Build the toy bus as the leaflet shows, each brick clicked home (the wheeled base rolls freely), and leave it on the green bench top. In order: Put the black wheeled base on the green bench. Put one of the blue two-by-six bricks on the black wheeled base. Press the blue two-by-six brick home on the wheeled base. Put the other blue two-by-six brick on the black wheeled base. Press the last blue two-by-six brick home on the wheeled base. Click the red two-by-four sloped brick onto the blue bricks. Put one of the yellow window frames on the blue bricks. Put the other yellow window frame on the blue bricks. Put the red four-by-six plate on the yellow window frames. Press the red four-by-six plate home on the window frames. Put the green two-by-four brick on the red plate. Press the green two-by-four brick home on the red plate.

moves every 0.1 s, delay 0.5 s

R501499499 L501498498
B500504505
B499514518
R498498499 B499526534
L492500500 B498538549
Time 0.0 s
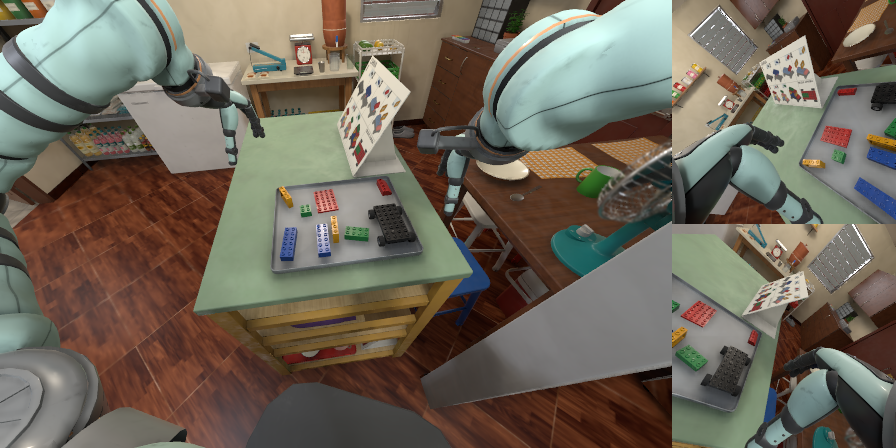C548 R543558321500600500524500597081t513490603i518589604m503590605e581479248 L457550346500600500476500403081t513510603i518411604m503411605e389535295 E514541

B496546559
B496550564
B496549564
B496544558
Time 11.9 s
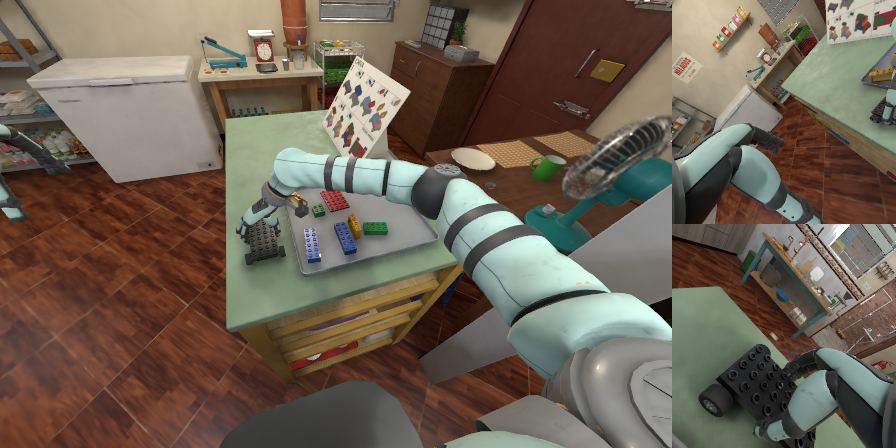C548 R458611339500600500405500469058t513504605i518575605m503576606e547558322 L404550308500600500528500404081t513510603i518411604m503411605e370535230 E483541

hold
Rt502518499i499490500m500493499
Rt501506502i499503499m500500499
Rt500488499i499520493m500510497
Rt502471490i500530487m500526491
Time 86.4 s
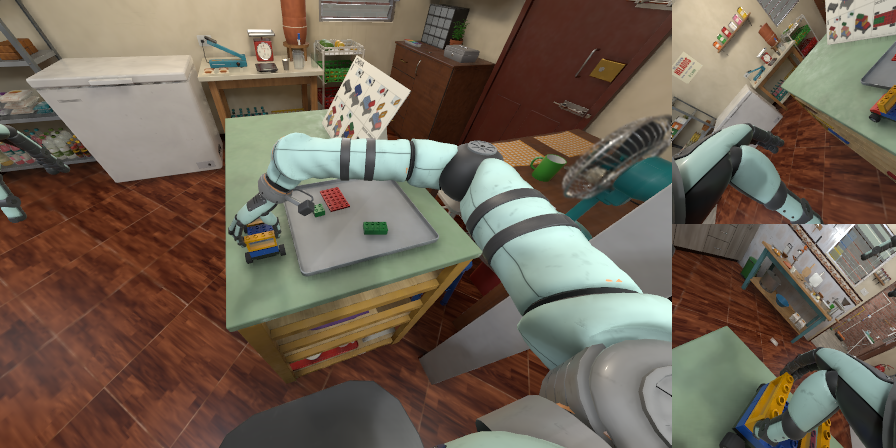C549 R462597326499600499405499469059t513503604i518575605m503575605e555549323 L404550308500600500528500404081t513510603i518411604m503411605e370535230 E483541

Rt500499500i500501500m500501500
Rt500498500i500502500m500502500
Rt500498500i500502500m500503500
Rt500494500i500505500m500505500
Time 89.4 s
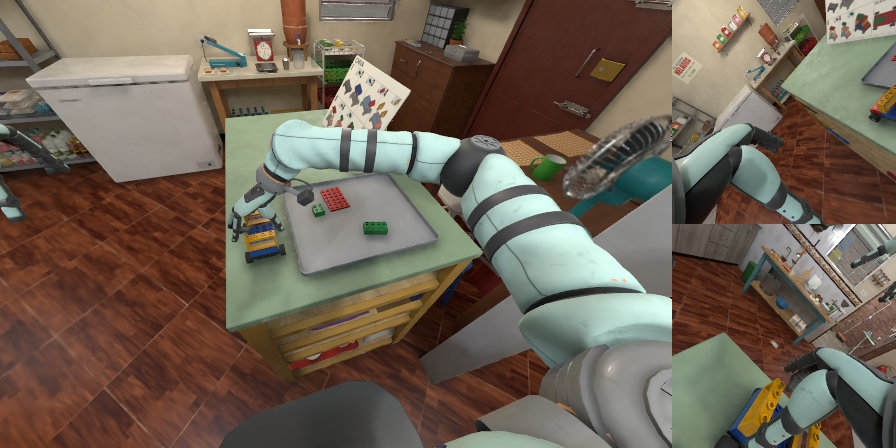C549 R462592326500600497405499468064t513492604i515587605m503550591e555547323 L404550308500600500528500404081t513510603i518411604m503411605e370535230 E483541

Rm500500498
hold
hold
hold
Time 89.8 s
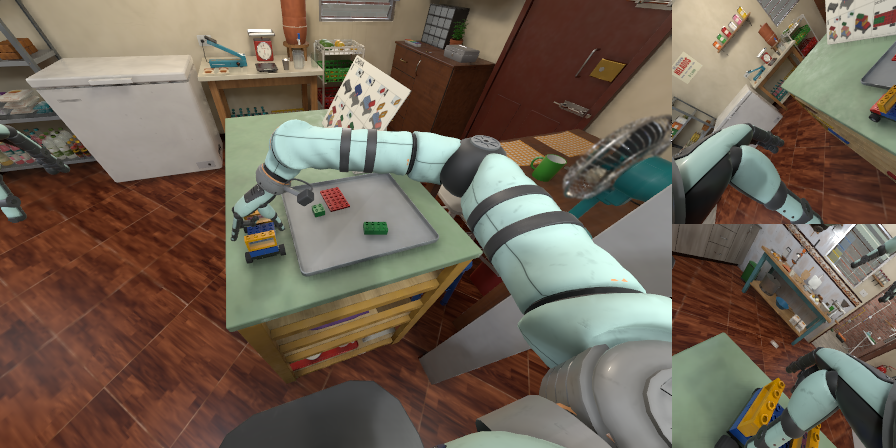C549 R462592326500600497405499468060t513490603i513589604m505537565e555547323 L404550308500600500528500404081t513510603i518411604m503411605e370535230 E483541

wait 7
R502493500
R503487502500501500500t500507501i500497501
R509483508500504500500t500511498i500492500
R517482517500507500500t500514493i500489496
R525491529500511500500t500514487i500488490e521492498
R532502538501514500500t500511489i500489487
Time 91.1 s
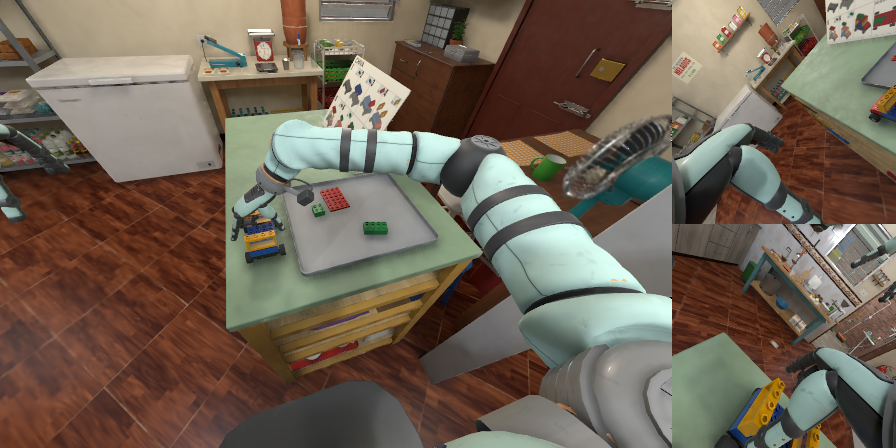C549 R462592326500600497405499468060t513490603i513589604m505536563e555547323 L404550308500600500528500404081t513510603i518411604m503411605e370535230 E483541

R536510542501516499500t500511493i500490491
R537514544501517499500t501509497i501490495
R537514544501517500500t501511499i501490499
R537514543501517500500t501510500i501489500
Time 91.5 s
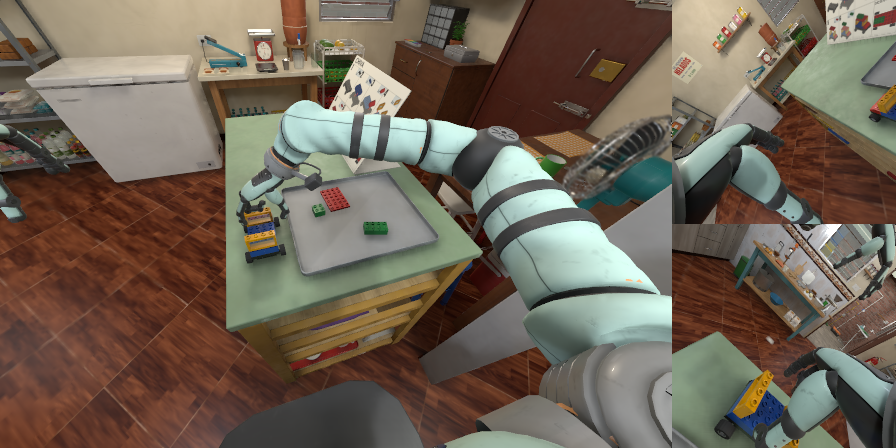C549 R467586332499600497403499475041t513503600i513577603m505536563e559543323 L404550308500600500528500404081t513510603i518411604m503411605e370535230 E483541

R537515543501517499500i501495500
R536514543501516499500i501495500
R533513541501515500500t500498500i500498500e503505499
R530512536501514500500t499495499i500495499m500500499
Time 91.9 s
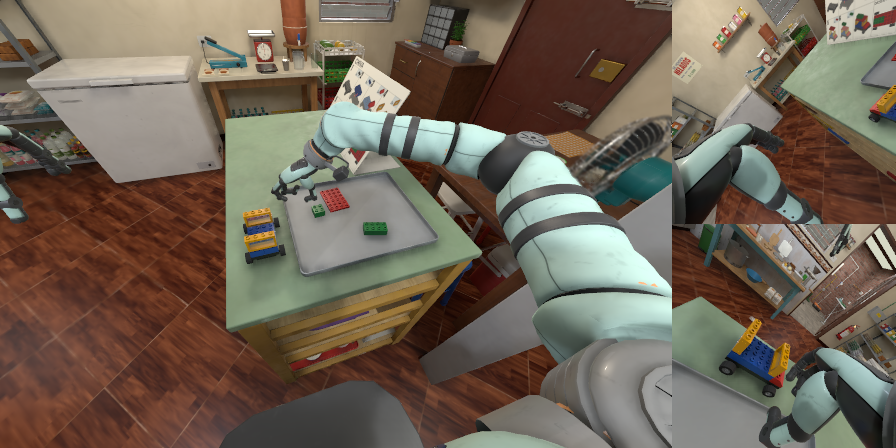C549 R482591351499600498400499500022t514516591i514564591m505536563e569544322 L404550308500600500528500404081t513510603i518411604m503411605e370535230 E483541

R522508526502511499500t500499499i500498500
R513504515502507499500t500500499
R506501506t501504499i501497499m500500499
Rt501503500i500500501m500500501
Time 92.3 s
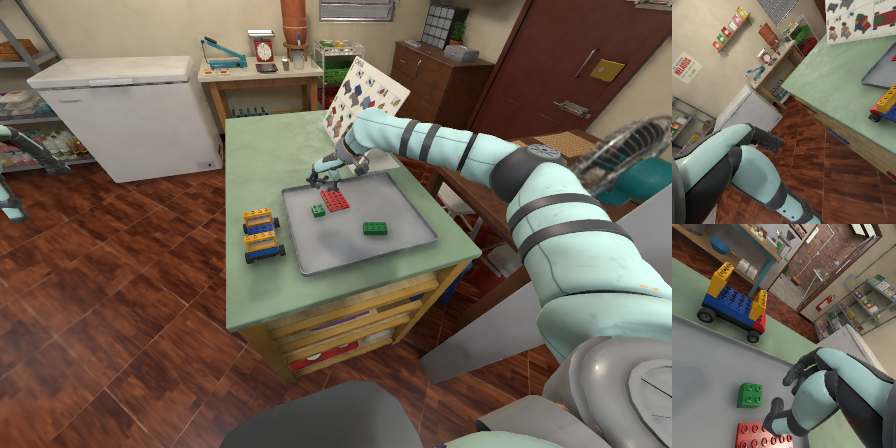C548 R498598371499600498403500525009t514525591i515556592m505536563e576548320 L404550308500600500528500404081t513510603i518411604m503411605e370535230 E483541

Rt500502500i500498499m500500501
R500498499500500500500t500501501i499501501
Ri500501500
hold
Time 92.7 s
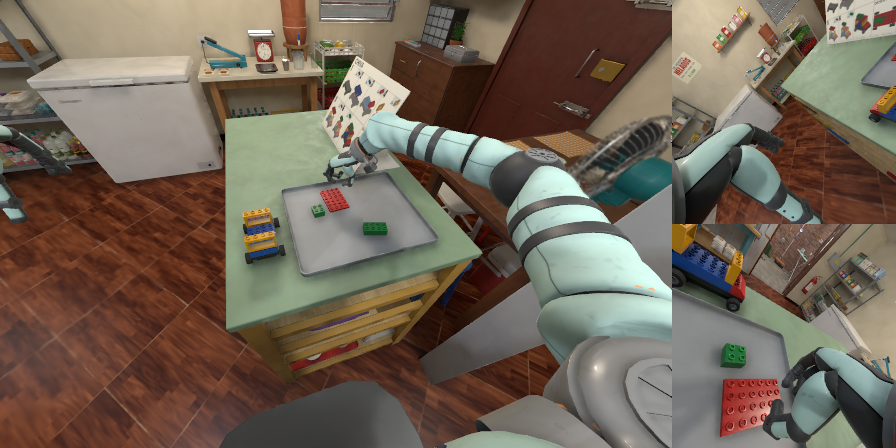C549 R506602381500600500407500538010t514523590i515553592m505536562e576549320 L404550308500600500528500404081t513510603i518411604m503411605e370535229 E483541

R501499498
R501503498
R501508499
R500515499
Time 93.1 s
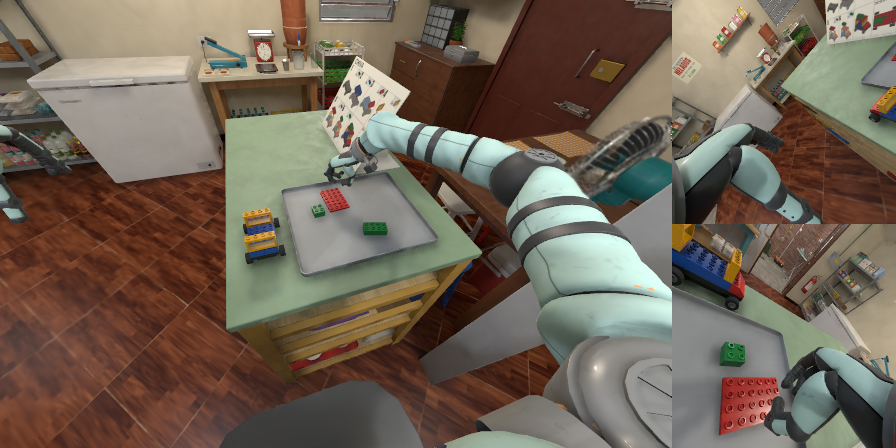C548 R506602382500600500408500538007t515525590i515552592m505536562e576549320 L404550308500600500528500404081t513510603i518411604m503411605e370535230 E483541

R500521499
R501521498
R501517498
R501514498
R500510499
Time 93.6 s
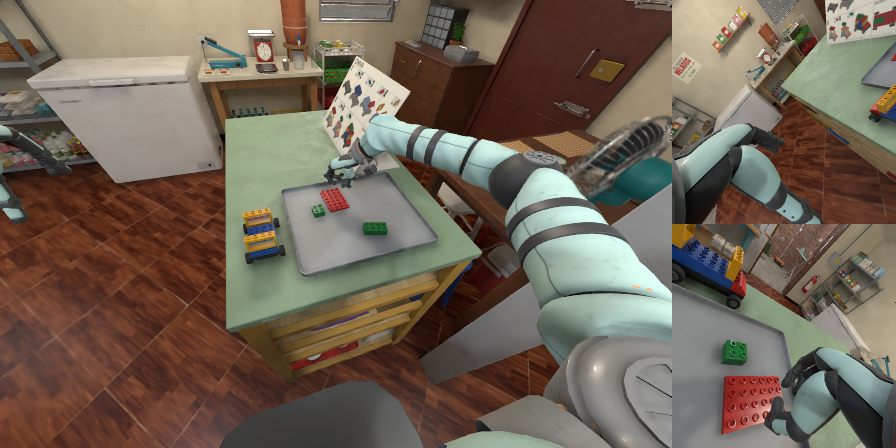C548 R506604382500600500408500538007t515525591i515553592m505536562e576551320 L404550308500600500528500404081t513510603i518411604m503411605e370535230 E483541

R500506499
R500503499
R501502498
hold
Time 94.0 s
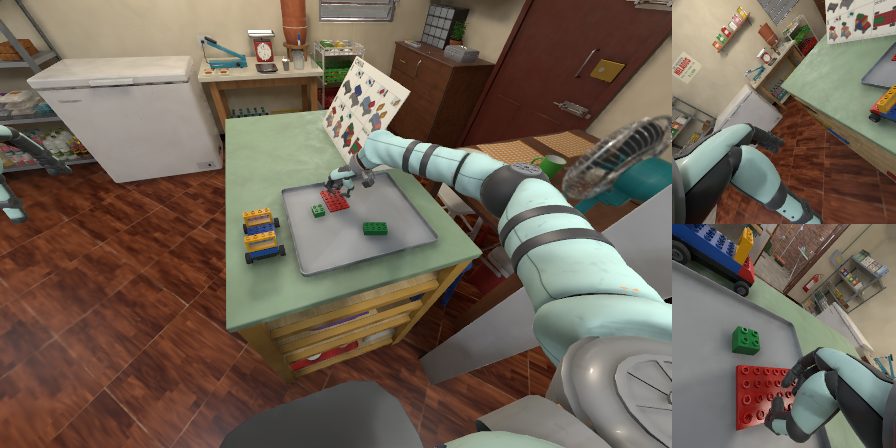C549 R506613381500600500407500538007t515525591i515553592m505536562e575556320 L404550308500600500528500404081t513510603i518411604m503411605e370535229 E483541

R501502499
Rt501501501i500498501
Rt500504501i500496501
hold
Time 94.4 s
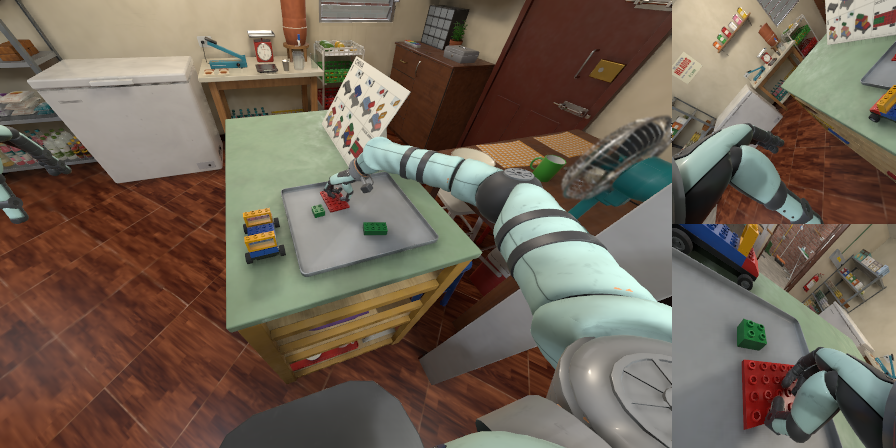C548 R506617382500600500408500538006t515526590i515553591m505536562e575558320 L404550308500600500528500404081t513510603i518411604m503411605e370535230 E483541

Rt500503500i500495500
Rt500502500i500495500
Rt500503500i500498500
Rt500500499
Rt501502498i501497498m500500498
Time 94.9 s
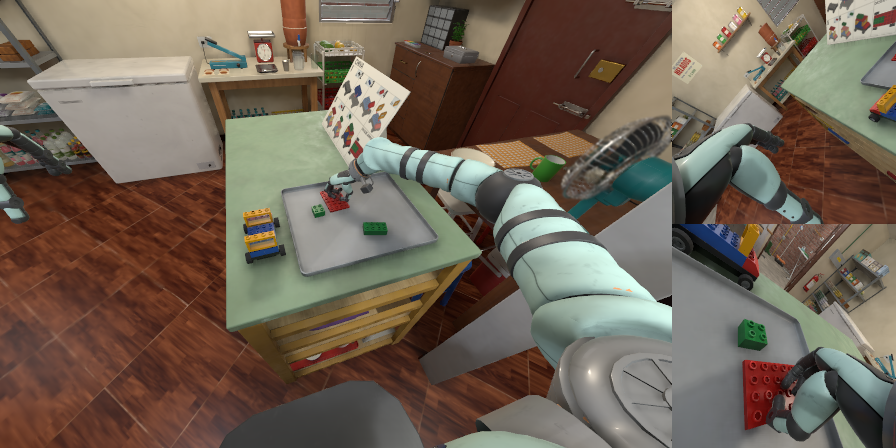C548 R506617382500600500408500538002t514528590i515550591m505536562e575558320 L404550308500600500528500404081t513510603i518411604m503411605e370535230 E483541

Rm500500497
hold
Rt500503499m500500497
Rm500500497
hold
R502500499t500503498m500500497
R501495499
R500487499m500500497
R498474496t500504498i500495498
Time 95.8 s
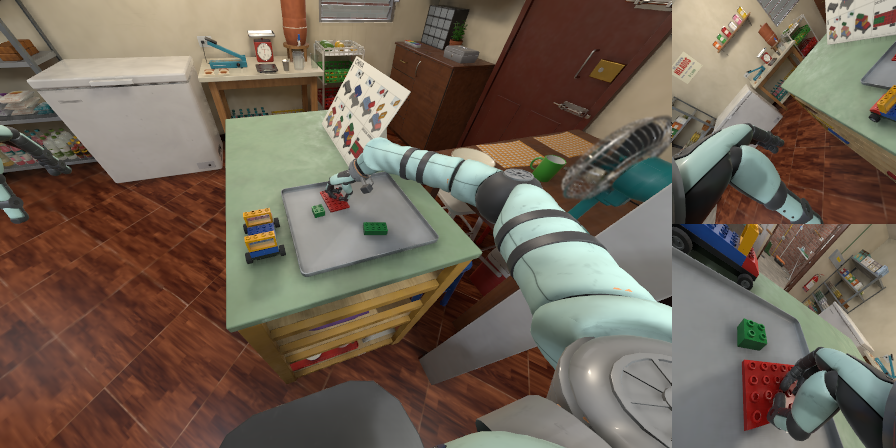C548 R506617382499600500408499538000t515530590i516547591m505536559e575558320 L404550308500600500528500404081t513510603i518411604m503411605e370535230 E483541

R495466492
R490466488m500501499e501478501
R486471484499501500500
R482479480
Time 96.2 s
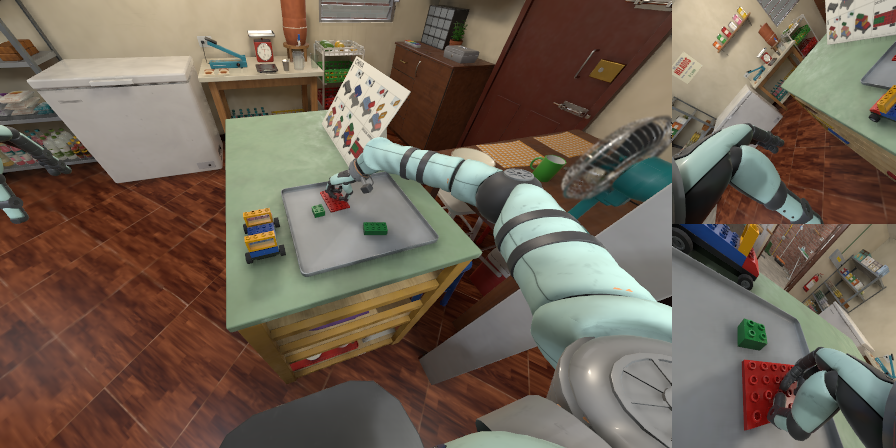C548 R506616381500600500408500538000t515530590i516548591m505536556e575558320 L404550308500600500528500404081t513510603i518411604m503411605e370535230 E483541

R477485476499501500500
R472486470499501500500
R469486466499501500500
R466485462499502500500
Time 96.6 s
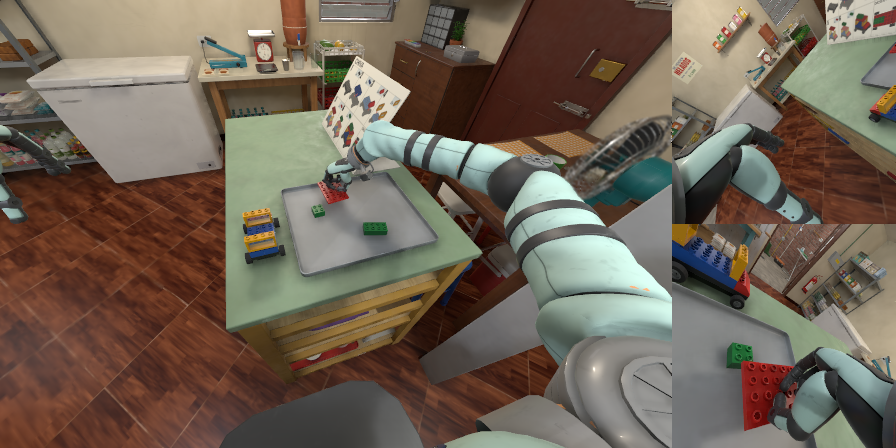C549 R503604379500600500408500538000t514530590i515547591m505537554e576550320 L404550308500600500528500404081t513510603i518411604m503411605e370535229 E483541

R463483460498502500500
R464484461e477481502
R466485463499501500500e476481501
R470486467499502500500e476487501
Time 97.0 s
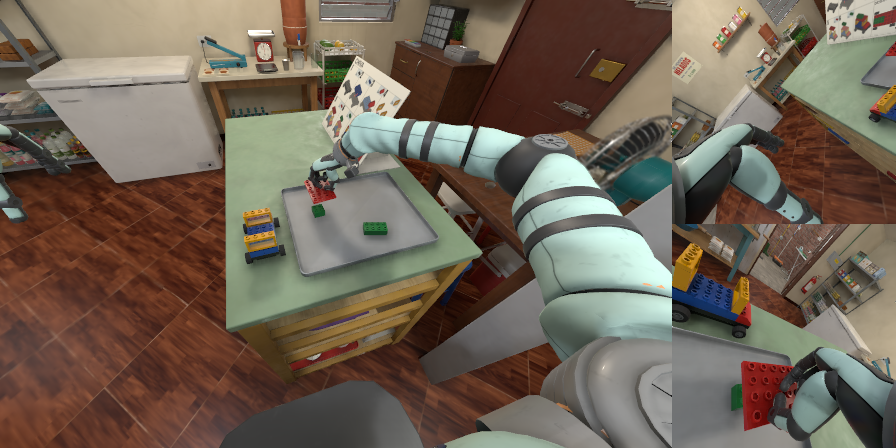C549 R493597368500600499408501540000t514530590i515547592m505537553e575543320 L404550308500600500528500404081t513510603i518411604m503411605e370535229 E483541

R475489472e479490500
R480493477499501500500
R485497481
R489504486499500500500t501503499i501496498
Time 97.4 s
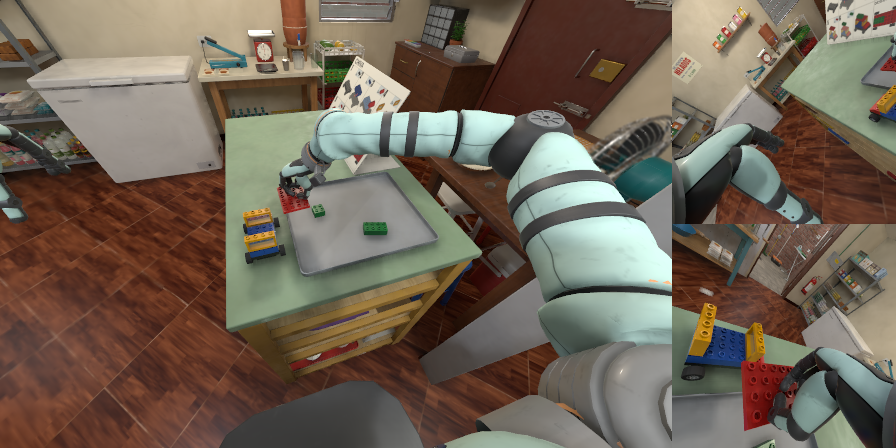C548 R477591352501600497409502542000t514530590i515547592m505537553e568535321 L404550308500600500528500404081t513510603i518411604m503411605e370535230 E483541

R493510491t501502500i501498499m500500501
R497510495m500500502
R500507498500500501500i500498499m500500503
R502503499t500502499i500497499
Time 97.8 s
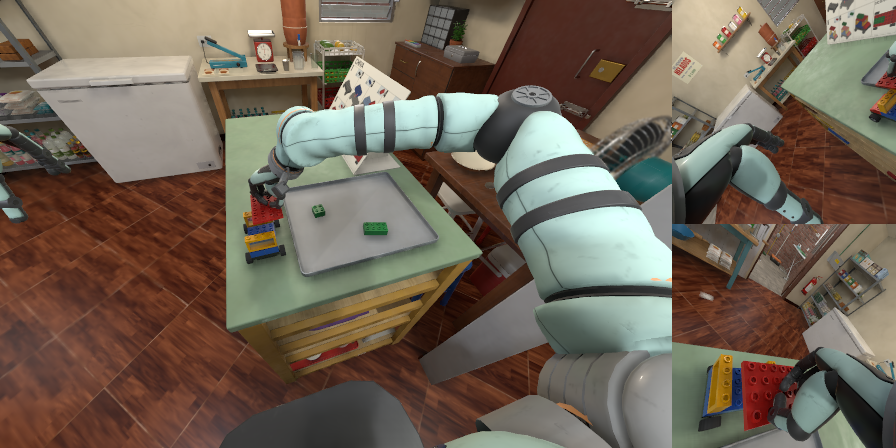C548 R465587340501600496411503545000t514530590i515547592m505537553e559529321 L404550308500600500528500404081t513510603i518411604m503411605e370535230 E483541

R502500499
hold
hold
R501500499499499501500
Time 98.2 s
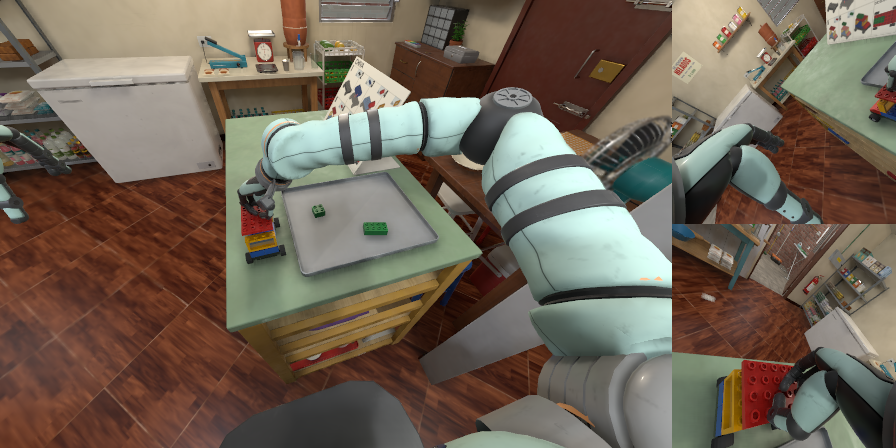C548 R461590335501600495411503545000t515530591i516547592m505537554e555531322 L404550308500600500528500404081t513510603i518411604m503411605e370535230 E483541

R501502500498497501500
R501504501497496502500
R501504500497495503500
R501504500498497502500
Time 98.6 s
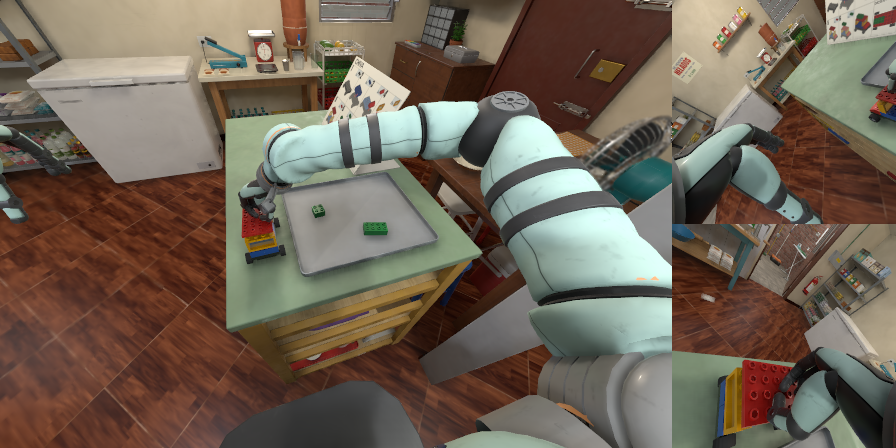C548 R461591335501600495411503545000t515530591i516547592m505537556e555532322 L404550308500600500528500404081t513510603i518411604m503411605e370535230 E483541

R501503499
R501501499
R501501499
hold
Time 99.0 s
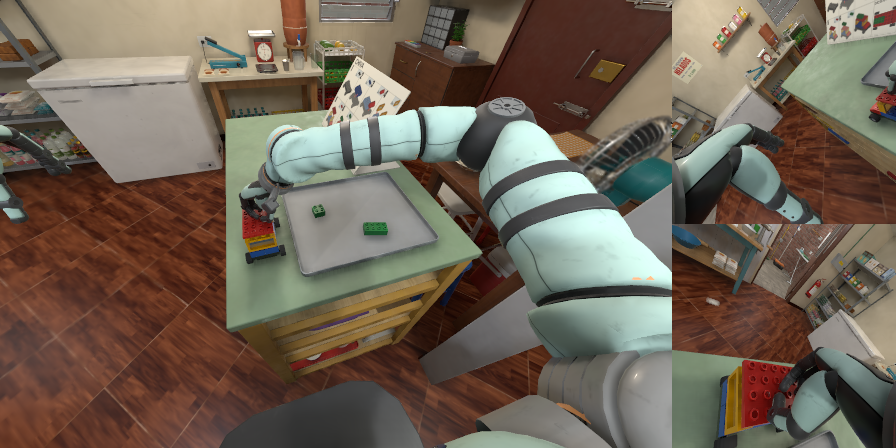C548 R461593336499600492409503541000t515529591i516547592m505537556e555534322 L404550308500600500528500404081t513510603i518411604m503411605e370535230 E483541

Rt500504498
Rt500505498i500497498
Ri501496498m500500499
Rm500500498
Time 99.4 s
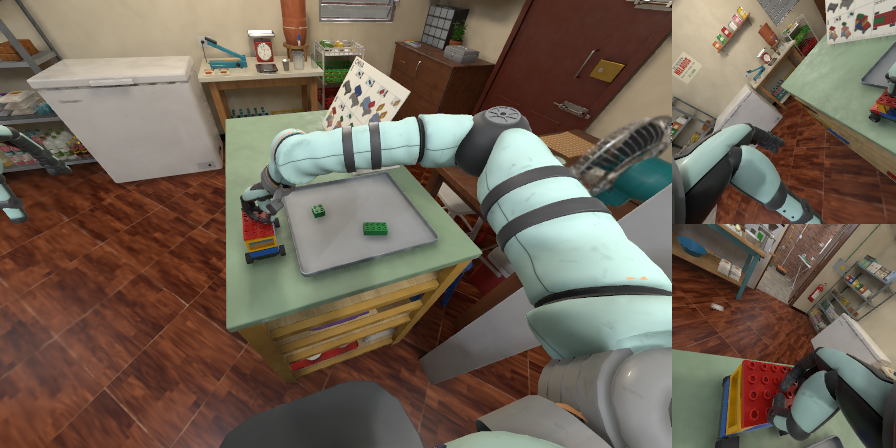C548 R461594336498600490408502539000t515529591i516547592m505537556e556536323 L404550308500600500528500404081t513510603i518411604m503411605e370535230 E483541

hold
Rm500500498
hold
R501499499
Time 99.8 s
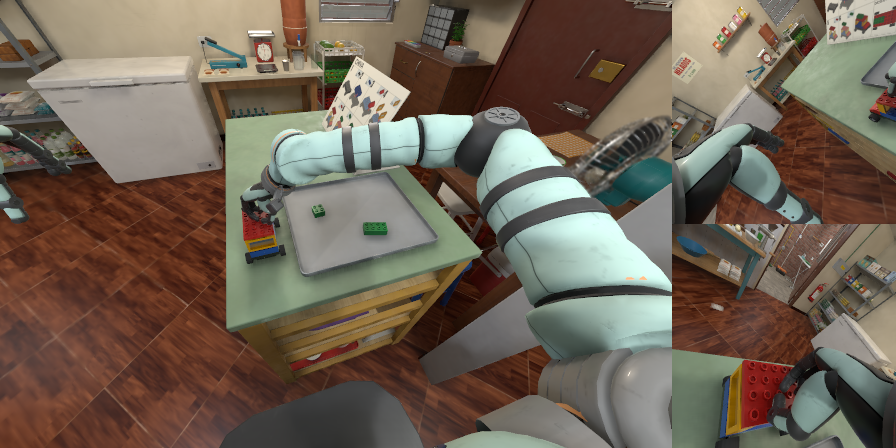C548 R461594336498600491408502539000t515529590i516547591m505537556e556536323 L404550308500600500528500404081t513510603i518411604m503411605e370535230 E483541

hold
hold
hold
R501498499
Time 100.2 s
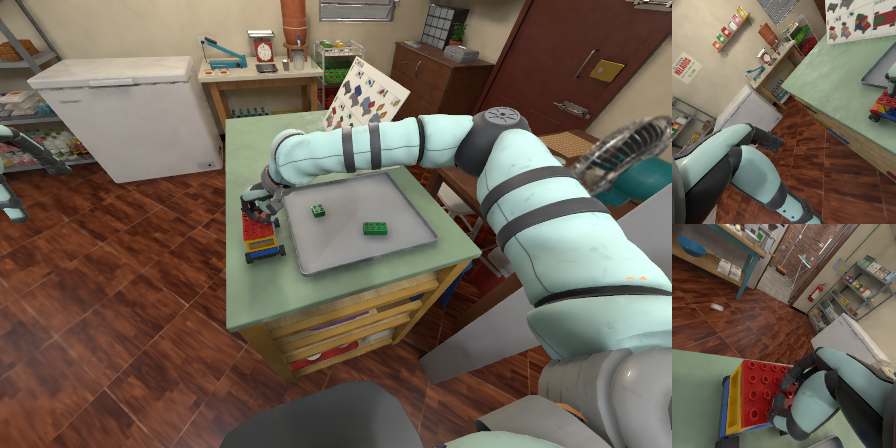C548 R461594336498600491408502539000t515529590i516547591m505537554e556536323 L404550308500600500528500404081t513510603i518411604m503411605e370535230 E483541

hold
hold
hold
hold
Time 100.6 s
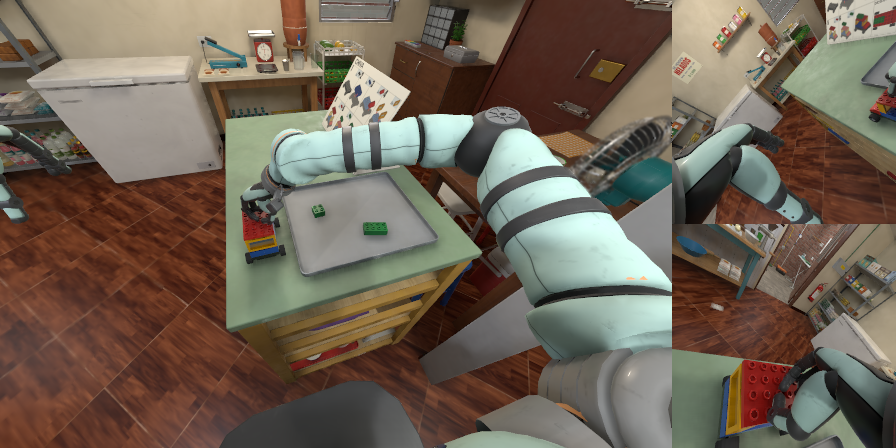C548 R461594336498600490408502539000t515529591i516547591m505537553e556536323 L404550308500600500528500404081t513510603i518411604m503411605e370535230 E483541

R501499499t500502499i500498499
R501500499t500499500i500501500
hold
Rt500498500i500502500
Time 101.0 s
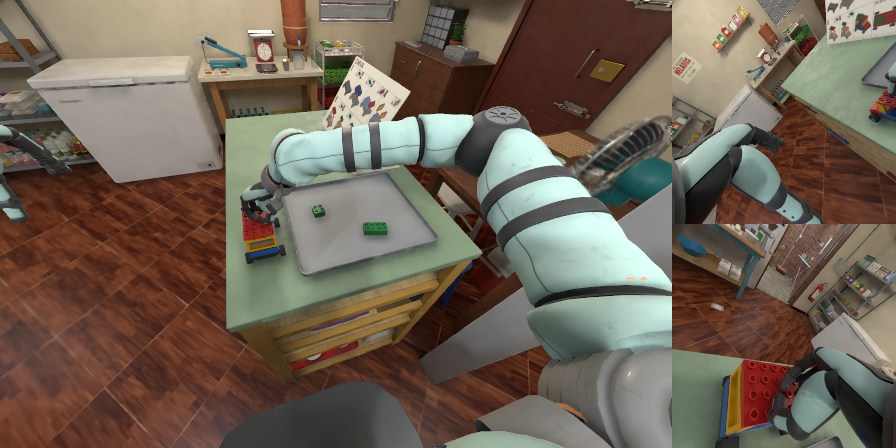C548 R461594336498600490408502539000t515529591i516547592m505537553e556536322 L404550308500600500528500404081t513510603i518411604m503411605e370535230 E483541

Rt500497500i500503500
Rt500496500i500505500
Rt500495500i499508501m500499504
Rt500495501i498508501m500500505
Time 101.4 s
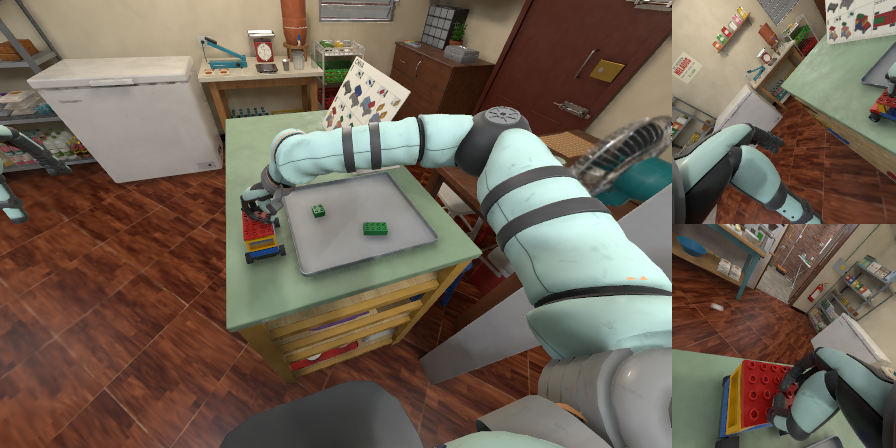C548 R461594336498600491408502539000t515529591i516547592m505537553e556536323 L404550308500600500528500404081t513510603i518411604m503411605e370535230 E483541

Rt500495501i498507501m500500505
Ri498505501m500500505
R501498499t500499501i499502501m500500505
R501495499i500500501m500500503
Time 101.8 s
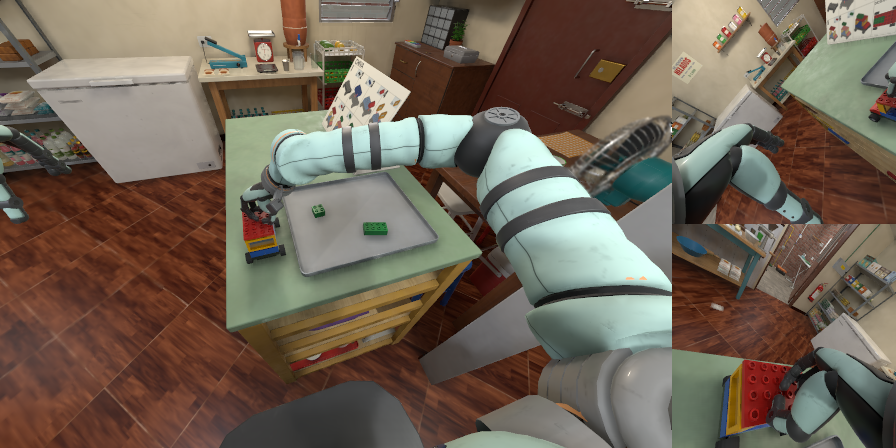C548 R461594336498600490408502539003t515527590i516549591m505537553e556536323 L404550308500600500528500404081t513510603i518411604m503411605e370535230 E483541

R501491499t500501500i500499500
R501488499500501500500i500499500
R501489499500506500500t500500499i500501500
R500493499501512499500t500499500
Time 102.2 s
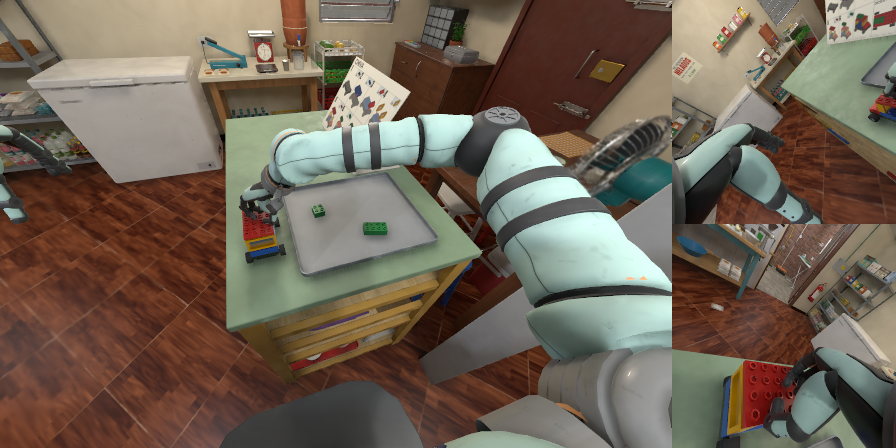C548 R461594336498600490408502539009t514524590i515554591m505537559e556536323 L404550308500600500528500404081t513510603i518411604m503411605e370535230 E483541

R499495499502518498500
R498495500502525497500
R497495500501529496500
R497494500501531496500
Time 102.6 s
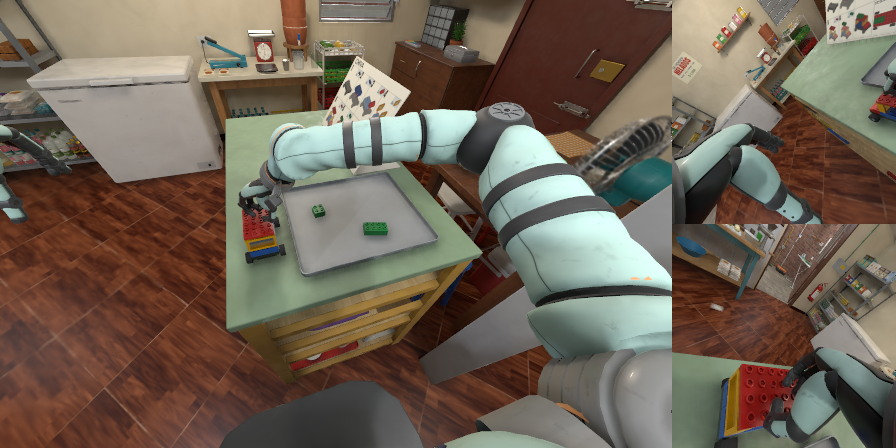C548 R461591336498600490408502539009t515524590i515555591m505537562e556534322 L404550308500600500528500404081t513510603i518411604m503411605e370535230 E483541

R498494500501530496500
R498495500500527496500
R499496500500521497500
R500496499500513498500
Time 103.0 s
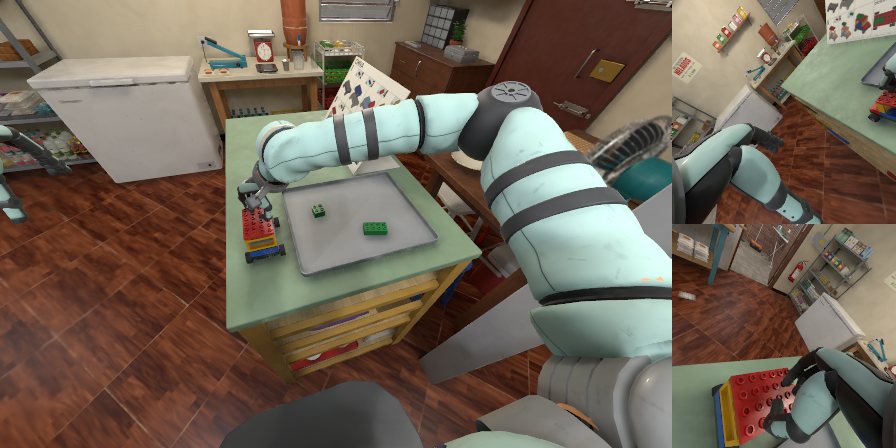C548 R460589336499600493422504563011t514523590i515556592m505537562e552528321 L404550308500600500528500404081t513510603i518411604m503411605e370535230 E483541

R501497499500507499500
hold
hold
hold
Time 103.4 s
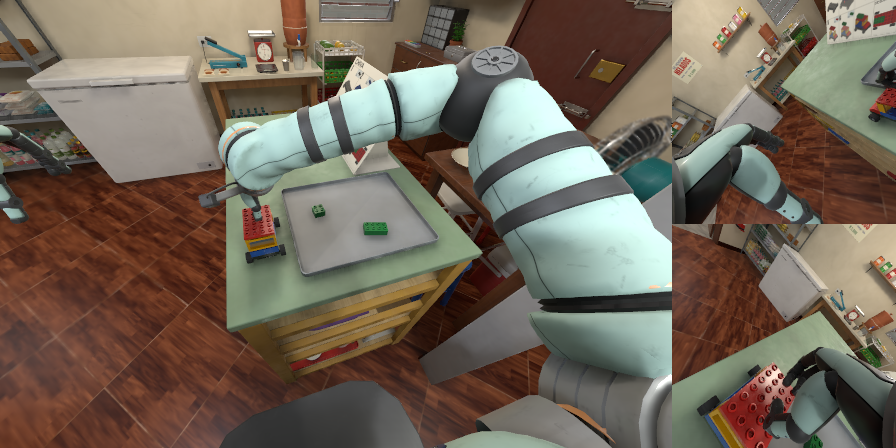C548 R459588336501600493457507590011t514523590i515556592m505537562e541519317 L404550308500600500528500404081t513510603i518411604m503411605e370535230 E483541

hold
Rt500499501i500501502m500500501
Rt500493508i499509509m499500510
Rt501483514i500521514m498514531
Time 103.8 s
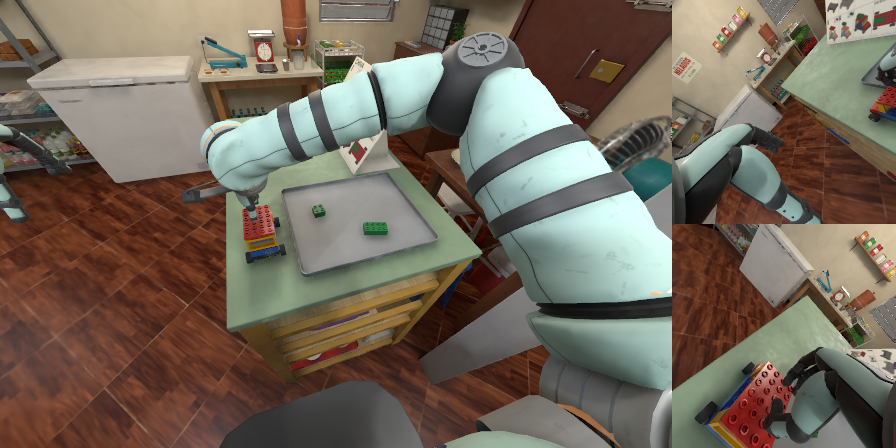C548 R459587336502600493469508595011t514523590i515556592m505537562e537517315 L404550308500600500528500404081t513510603i518411604m503411605e370535230 E483541

Rt499472512i501528510m498539540
Rt499476506i504523503m499550531
Rt498483499i504509499m500540512
Ri503504499
Rm500508499
hold
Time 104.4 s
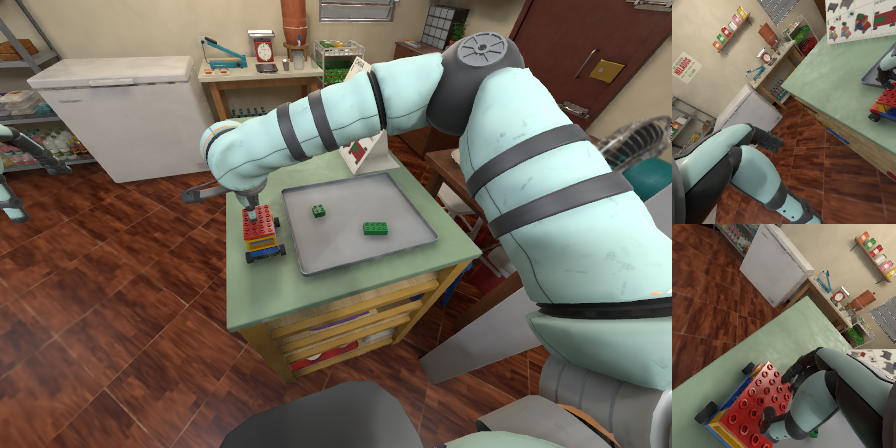C548 R458587336502600493469508595032t515512602i514572604m504541584e536517315 L404550308500600500528500404081t513510603i518411604m503411605e370535230 E483541

hold
Rt500502501m500499500
R501499499t500511501i500494501m500493500
Rt500516501i500489501m500488500
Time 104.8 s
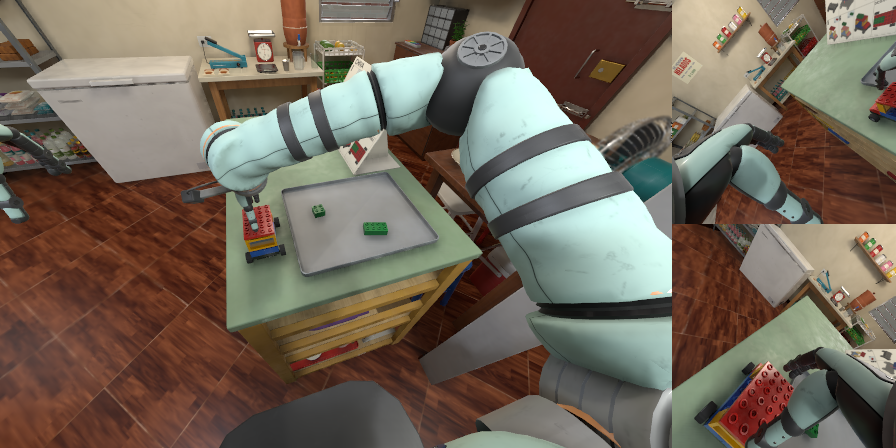C548 R458587336502600493469508595081t513490603i518588604m504587605e536517315 L404550308500600500528500404081t513510603i518411604m503411605e370535230 E483541

R501500499i500488500m500488500
Rt500504500i500489500m500489500
R501500500t500503500i500495500m500495500
Rt500503500i500499500m500501500
R502500499t500508500i500497500m500501500
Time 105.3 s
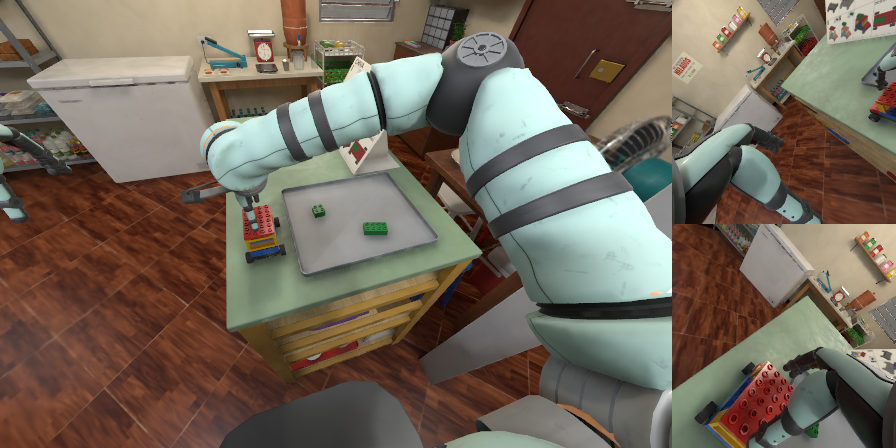C548 R458587336502600493469508595077t513496605i518585605m503585605e536517315 L404550308500600500528500404081t513510603i518411604m503411605e370535230 E483541

R502500499t500501500i500498500m500497500
R501500499t500504500i500496500m500497500
R501500499t500498500i500499500m500497500
hold
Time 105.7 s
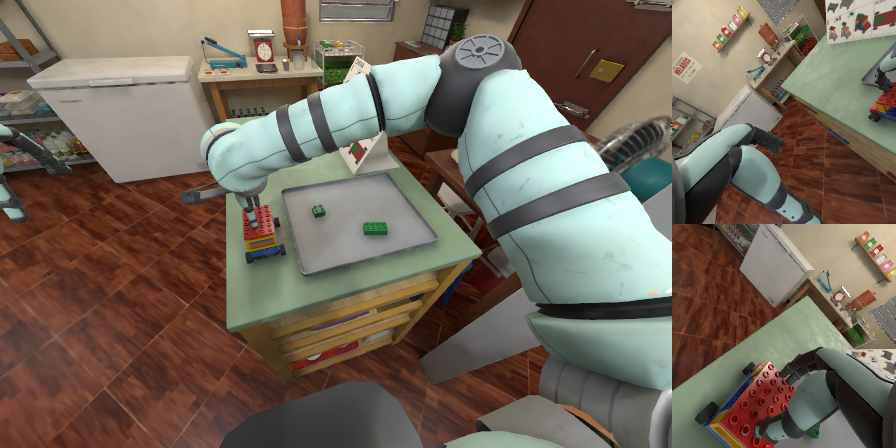C548 R458588337502600493469508595056t513505605i518573605m503574605e536518315 L404550308500600500528500404081t513510603i518411604m503411605e370535230 E483541

R502500499i500501500
hold
R501500500
R501500500
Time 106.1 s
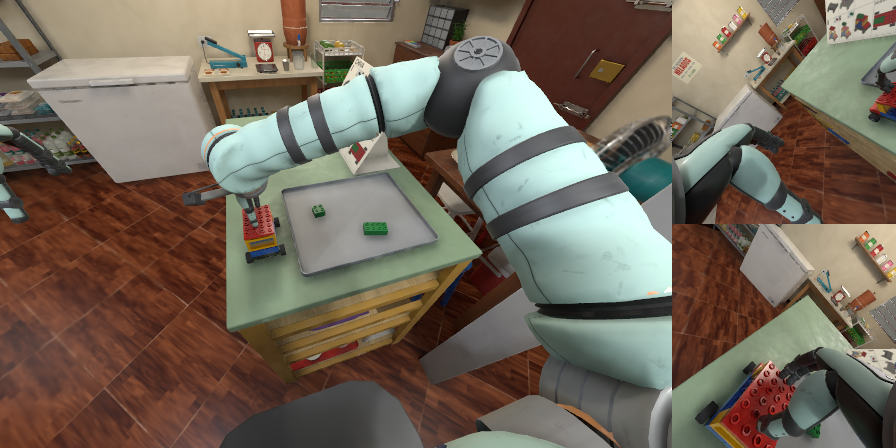C548 R458589336502600493469508595050t513510605i518571605m504573605e536518315 L404550308500600500528500404081t513510603i518411604m503411605e370535230 E483541

R501500499
R501500499
R502501499
R502503499
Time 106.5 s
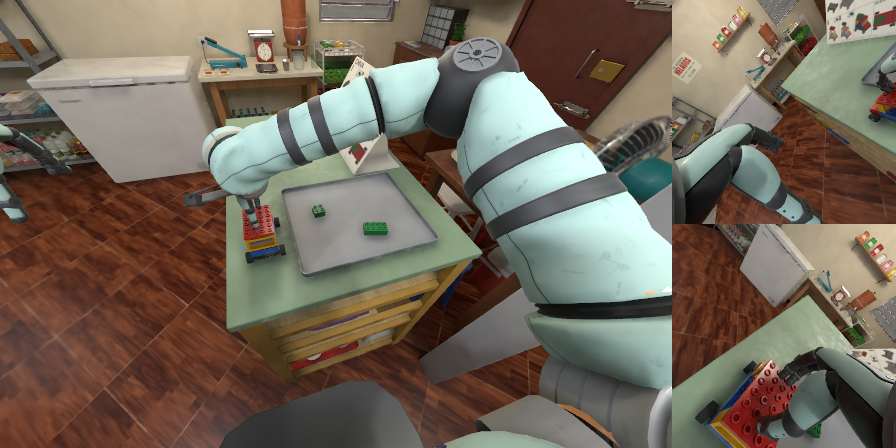C548 R458589337502600493469508595051t513508605i518571605m504572605e536518315 L404550308500600500528500404081t513510603i518411604m503411605e370535230 E483541

R502505499
R502507499
R502510499t500499500
R502512500
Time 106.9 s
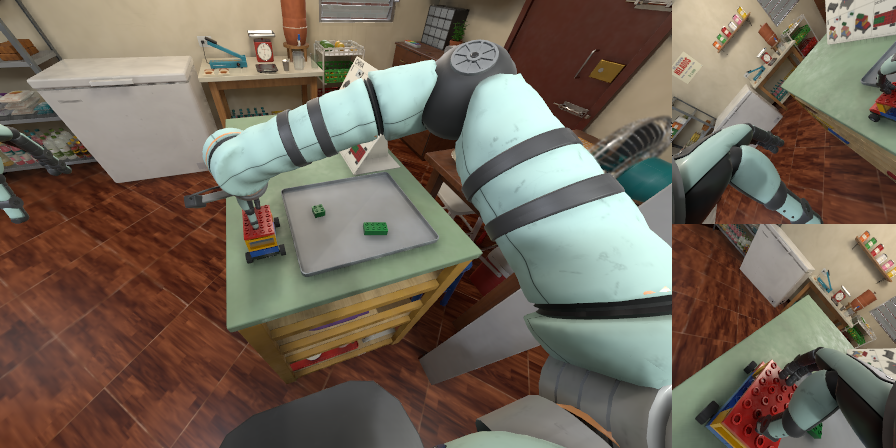C548 R458590337502600493469508595051t513508605i518571605m504572605e536519316 L404550308500600500528500404081t513510603i518411604m503411605e370535230 E483541

R502514500i500502500m500502501
R502515500
R502515500m500503502
R502515500i500503501
